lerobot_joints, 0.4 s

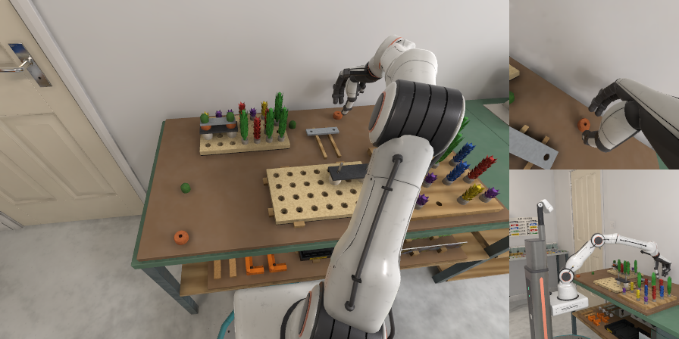R joints 27 38 68 13 49 -55, 783 -274 82, 3 1 -100, 100 1 3, 48, tips 21 32 177, 33 101 178, 9 101 178, -14 57 93, -30 55 85. Torso joints 326. Base. Camera 20 147 629, 65 -6 -76, -10 -100 0
{"j1.pos": 27.2, "j2.pos": 37.6, "j3.pos": 67.9, "j4.pos": 13.2, "j5.pos": 49.3, "j6.pos": -54.6, "grip.pos": 35, "thumb_x.pos": 21.4, "thumb_y.pos": 32.2, "thumb_z.pos": 177.0, "index_x.pos": 33.3, "index_y.pos": 101.3, "index_z.pos": 177.7, "middle_x.pos": 9.1, "middle_y.pos": 101.3, "middle_z.pos": 177.8, "ring_x.pos": -14.1, "ring_y.pos": 57.0, "ring_z.pos": 93.4, "little_x.pos": -30.1, "little_y.pos": 55.4, "little_z.pos": 84.8, "t1.pos": 325.9, "forward.pos": 0.0, "left.pos": 0.0, "turn_left.pos": 0.0}

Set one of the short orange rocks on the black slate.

{"j1.pos": 27.1, "j2.pos": 38.1, "j3.pos": 69.2, "j4.pos": 15.3, "j5.pos": 46.4, "j6.pos": -55.5, "grip.pos": 35, "thumb_x.pos": 21.4, "thumb_y.pos": 32.1, "thumb_z.pos": 177.0, "index_x.pos": 33.3, "index_y.pos": 101.3, "index_z.pos": 177.6, "middle_x.pos": 9.1, "middle_y.pos": 101.3, "middle_z.pos": 177.8, "ring_x.pos": -14.2, "ring_y.pos": 57.0, "ring_z.pos": 93.2, "little_x.pos": -30.1, "little_y.pos": 54.8, "little_z.pos": 84.6, "t1.pos": 325.9, "forward.pos": 0.0, "left.pos": -0.1, "turn_left.pos": 0.0}
